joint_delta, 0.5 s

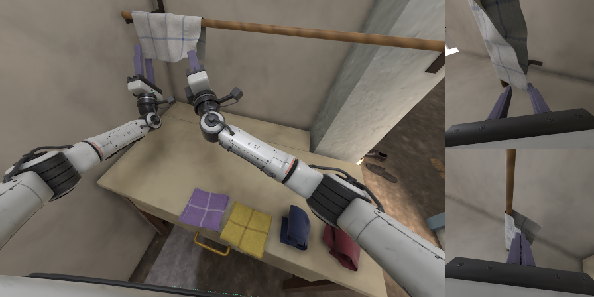R joints 56 -5 -66 69 -59 -41 -6, 686 155 1157, 88 36 30, 36 -10 -93, 2. L joints 58 29 -69 49 -82 -59 70, 776 360 1126, 80 22 56, 60 -16 -79, 44. Torso joints 390. Base. Head 6 49. Camera 148 8 1356, 66 7 -75, 10 -100 0

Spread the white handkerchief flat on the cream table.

R500500500500501500499498 L475514503538503479476500 B500500500
